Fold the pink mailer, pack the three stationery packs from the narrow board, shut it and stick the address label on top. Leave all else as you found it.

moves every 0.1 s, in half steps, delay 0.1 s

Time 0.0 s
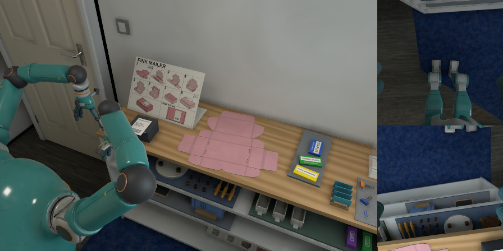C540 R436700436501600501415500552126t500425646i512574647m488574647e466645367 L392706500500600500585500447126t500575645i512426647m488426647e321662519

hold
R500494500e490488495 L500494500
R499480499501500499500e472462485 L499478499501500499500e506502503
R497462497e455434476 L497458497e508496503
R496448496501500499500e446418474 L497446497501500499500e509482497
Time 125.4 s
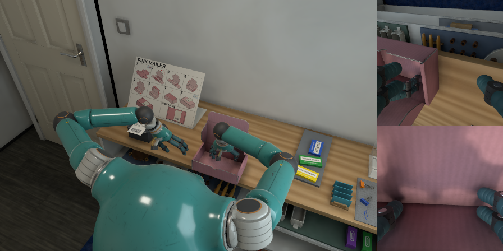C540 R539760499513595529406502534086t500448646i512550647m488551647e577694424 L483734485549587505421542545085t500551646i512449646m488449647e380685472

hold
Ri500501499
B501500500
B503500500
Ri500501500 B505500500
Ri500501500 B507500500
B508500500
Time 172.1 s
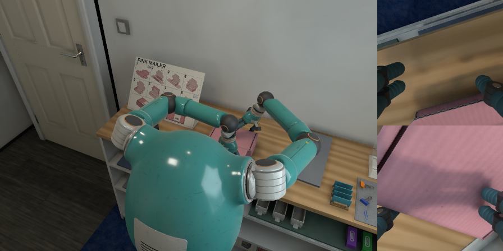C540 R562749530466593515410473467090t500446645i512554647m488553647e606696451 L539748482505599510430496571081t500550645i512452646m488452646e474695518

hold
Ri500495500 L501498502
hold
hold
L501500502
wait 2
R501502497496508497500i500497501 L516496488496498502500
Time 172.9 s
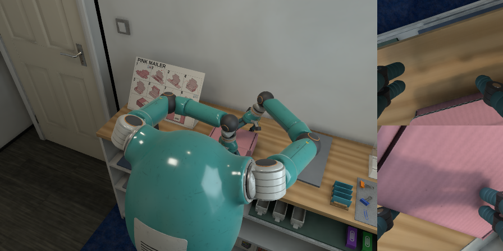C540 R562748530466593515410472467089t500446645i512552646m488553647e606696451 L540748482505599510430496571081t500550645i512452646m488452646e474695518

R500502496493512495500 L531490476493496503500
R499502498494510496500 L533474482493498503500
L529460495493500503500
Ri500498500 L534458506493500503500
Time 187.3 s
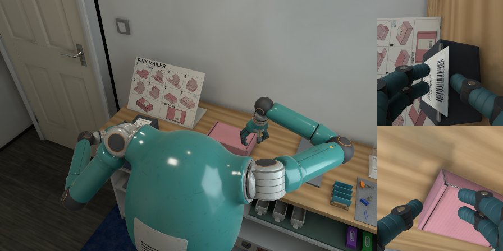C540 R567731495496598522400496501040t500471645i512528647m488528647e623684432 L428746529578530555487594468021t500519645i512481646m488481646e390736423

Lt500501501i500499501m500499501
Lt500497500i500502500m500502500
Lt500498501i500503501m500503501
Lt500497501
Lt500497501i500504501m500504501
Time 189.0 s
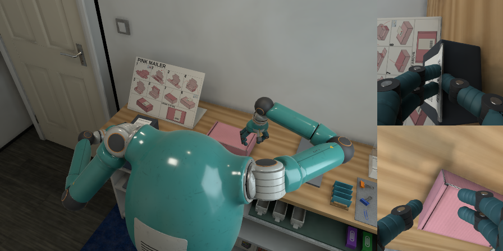C540 R567731495496598522400496501040t500471645i512528647m488528647e623684432 L428745529578530555487594468000t500507644i512494646m488493646e390736423

L501450493
L505440493i500508497
L512436492
L514442493
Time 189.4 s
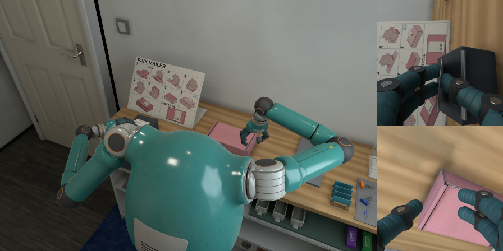C540 R567731495496598522400496501040t500471645i512528647m488528647e623684432 L428736528578530555487594468000t500507644i512494646m488493646e386732423

L511464495
L504488498
hold
hold
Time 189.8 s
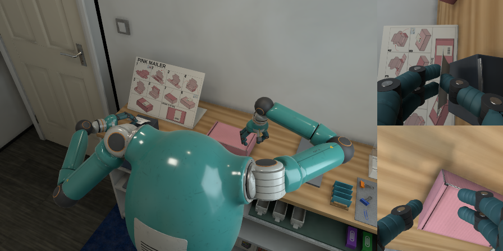C540 R567731495496598522400496501040t500471645i512528647m488528647e623684432 L430728527578530555486594468000t500507644i512494646m488493646e384730423

L531498500499510498500
L565496502498518496500
L588496502497524495500
L597496504497524495500
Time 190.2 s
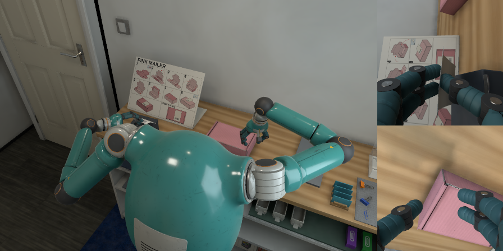C540 R567731495496598522400496501040t500471645i512528647m488528647e623684432 L440727527583529548486594469000t500507644i512494646m488493646e384731426

L603496502497524495500
L605496501497522495500
L603498502497520495500
L603498502498518496500
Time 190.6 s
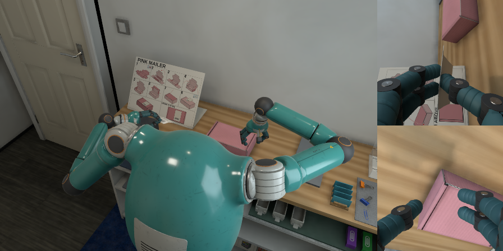C540 R567731495496598522400496501040t500471645i512528647m488528647e623684432 L462727527591526533484594470000t500507644i512494646m488493646e386734439

L602498500498514496500
L604498499499512498500
L604498499
L604500499
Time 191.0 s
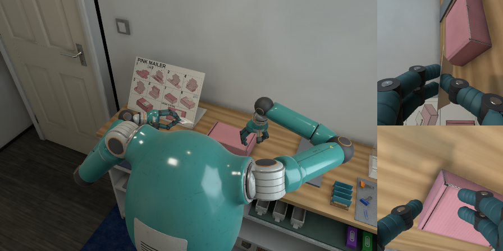C540 R567731495496598522400496501040t500471645i512528647m488528647e623684432 L485726527594524523483594471000t500507644i512494646m488493646e392738453

L604500499500496500500
L604500499501492502500
L604502499502488504500
L605502496503486505500e594540526
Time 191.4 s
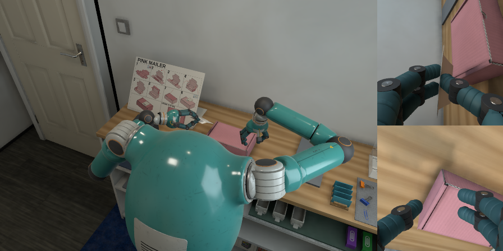C540 R567731495496598522400496501040t500471645i512528647m488528647e623684432 L508726527593525526483594470000t500507644i512494646m488493646e402743464

L602502491503484505500e607544511
L600502483503484505500e614540496
L600504476504484505500e617536481
L598506473504482505500e619528467
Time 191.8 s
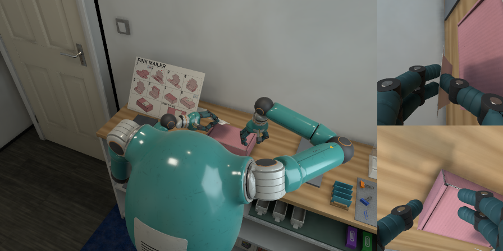C540 R567731495496598522400496501040t500471645i512528647m488528647e624684432 L530727525589527536483594470000t500507644i512494646m488493646e424751467

L587514474503482505500e604520459
R502498504 L573512476503486505500e585510459
R506496522494496501500 L547522477502492504500
R513494545487492504500 L523528478
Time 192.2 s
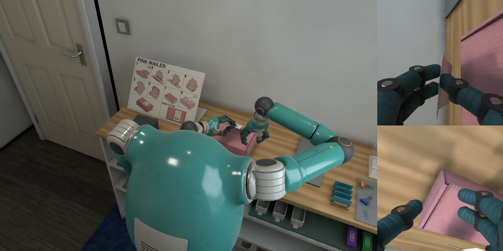C540 R567731495496598521400496500040t500471645i512528647m488528647e624684432 L548729519584530546483594470000t500507644i512494646m488493646e446756459

R522490569480488505500 L504540480
R527486583476486505500 L497542479
R525486575478488504500 L494540483
R518492556484492503500 L494532487
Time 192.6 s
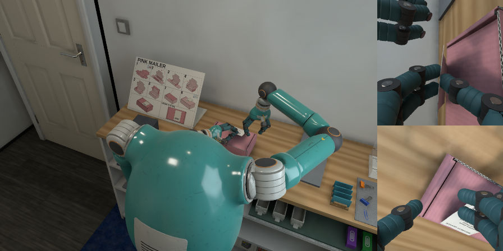C540 R572728510491599505401491492040t500471645i512528647m488528647e617682442 L549737515583530546483594470000t500507644i512494646m488493646e446757452

R512496530494496501500 L495518494
L496506497
hold
R500500500
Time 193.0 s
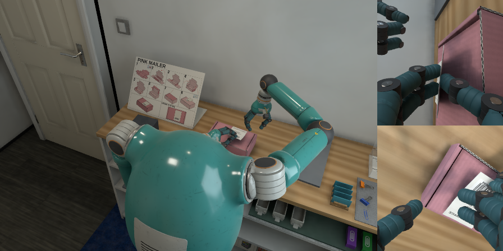C540 R574727515490599500401490490040t500471645i512528647m488528647e612680449 L548741513583530546483594470000t500507644i512494646m488493646e443757449

R495502504
R478508519498500496500 L501498502
R456514537497500493500 L502494504
R440524551497500490500 Lm500507497
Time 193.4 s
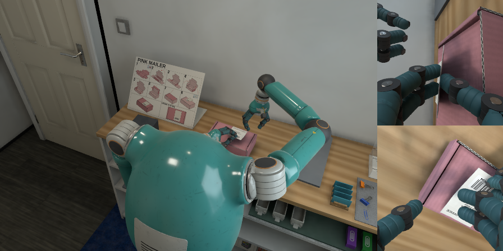C540 R571728518491600499401491490040t500471645i512528647m488528647e610680451 L548741513583530546483594470000t500507644i512494646m488493646e443757449

R437532553497500490500
R449534542498500492500
R465532528499500494500
R484542512e478512510
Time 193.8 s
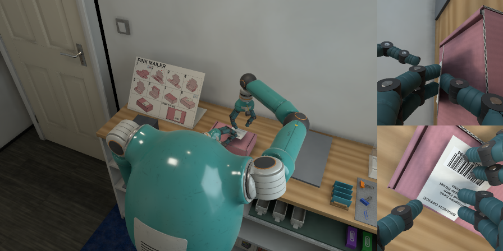C540 R559735528498600497401497490040t500471645i512528647m488528647e595681462 L548740514583530546483594470000t500507644i512494646m488493646e444757449

R494550501
R498548496
R499536498
R499530498 Li500511495m500504499
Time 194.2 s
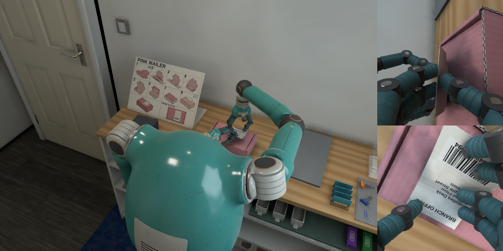C540 R558744528498600497400498490039t500471645i512526646m488528647e592685464 L548740514583530546483594470000t500508645i512492647m488496645e444757449

R501530497i500504501 Li500512494m500501500
hold
Ri500507503
Ri500507504
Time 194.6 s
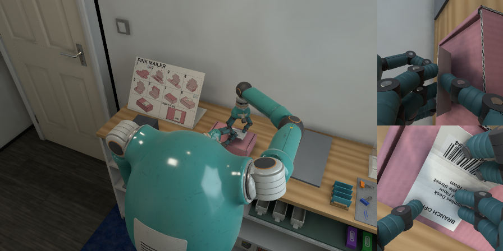C540 R557746528498600497401498490038t500472645i512524644m488528647e592686463 L548741514583530546483594470000t500509645i512492647m488497645e444757449

R501522497t500499501i500508504 Lt500492496i500510495m500499500
Ri500509505 Lt500497499i500503499m500499500
Ri500510505 L503494501t500501500i500499500
Lt500501500i500497500m500498500
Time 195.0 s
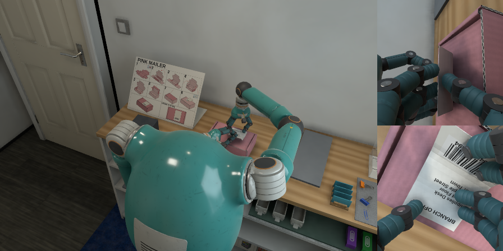C540 R557746528498600497401498490037t500472645i512524645m488528647e592686464 L548741514583530547483594470000t500510646i512492647m488496645e444757449

R501522497500500500500t500498501i500511504 Lt500501499i500496500m500497500
Ri500511503 Lt500501498i500495500m500495500
Rt500497502i500512503 Lt500505498i500491500m500489501
Rt500496502 Lt500505498i500493499m500489501
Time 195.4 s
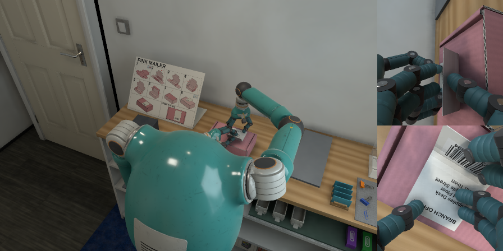C540 R558746528499600497401499490037t500473645i512525647m488528647e592686464 L548740514583530547483594470011t500517647i512487647m488492645e444757449

Ri500513502
Ri500513502
Rt500495502 Lt500500499
hold
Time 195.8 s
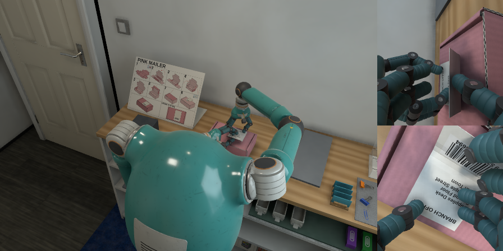C540 R558746528499600498400499490039t500473645i512529647m488528647e592686464 L548740513584530546483594470023t500522645i512482646m488483646e444757449

Rt500494502i500510501
Ri500509501 Lt500498500i500501500
Rt500494502
Rt500494502i500505501 Lt500497500
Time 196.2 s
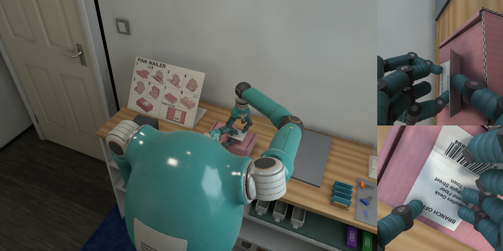C540 R557746528499600498400499490041t500472645i512533648m488528647e592686464 L548740513583530546483594470023t500522645i512482646m488482646e444757449

Ri500504500 Lt500497500
Rt500494502i500503500 Lt500497500
Ri500502500 L500498504t500497500
Rt500494502i500500501
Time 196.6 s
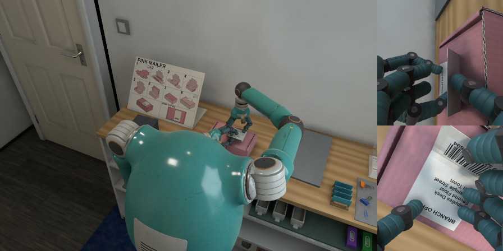C540 R557746528500600498400499490042t500472645i512534647m488528647e592686464 L548740514583530546483594470021t500521645i512482646m488482646e444757449

Rt500500501i500498499m500498499
Rt500505499i500495498m500496499
Rt500508498i500492498m500494499
Ri500494499 L500502500
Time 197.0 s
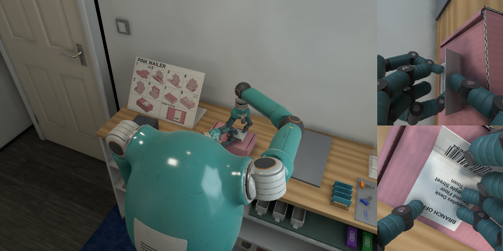C540 R558746528500600498400500490038t500473644i512531646m488526646e592686464 L548740514583530546483594470020t500519645i512482646m488482646e444757450

Rt500505500m500497500 L498502496
Rt500503500i500499500m500498500 L497502493
Rt500501501i500501501m500499501 L494502492
Rt500499501i500502501m500500501 L494500492
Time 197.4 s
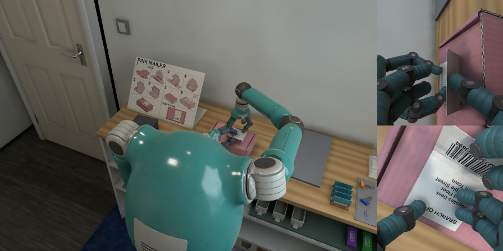C540 R558746528499600498400499490033t500475644i512526646m488525645e592687463 L548740513583530546483594470019t500519645i512482646m488482646e443757449

Rm500501500 L496500491
Rt500498501i500502500m500502501 L497502493
L496502491
Rt500497501 L496502491
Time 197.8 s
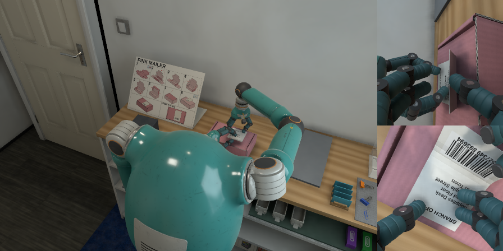C540 R558746528499600498400499490034t500475644i512528646m488525645e592687463 L546740511583530547483594470019t500519645i512482646m488482646e442757447

Ri500502500m500503501 L496502491
L495502494
L495502494
Rm500503501 L495502494
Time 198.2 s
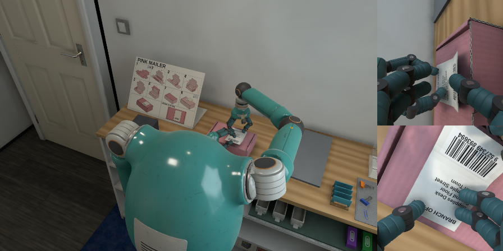C540 R557746528499600498400499490035t500474644i512529646m488524645e592687463 L545740509583530546483594470019t500519645i512482646m488482646e441757445

Rt500499501i500500501m500502501 L497500493
L498500496
hold
hold
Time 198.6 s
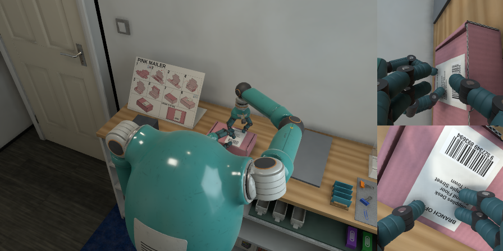C540 R557746528499600498400499490035t500474644i512529646m488524646e592687463 L544740507583530547483594470019t500519645i512482646m488482646e440757443

hold
Rt500498502m500503501
Ri500501500 L500504500
hold
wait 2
